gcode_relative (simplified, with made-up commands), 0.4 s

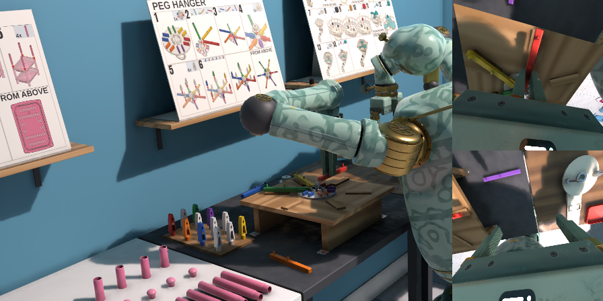R 358 -125 189, 1 -1 -100, 0 -100 1, 110. L 399 120 138, 1 1 -100, -100 0 -1, 11. Base. Camera -496 1411 610, 69 -69 -24, -72 -69 -9

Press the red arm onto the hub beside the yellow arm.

T2 G91 G1 X-1.8 Y-3.2 Z-3.6 A0.3 B-0.6 C-0.7 S0.0
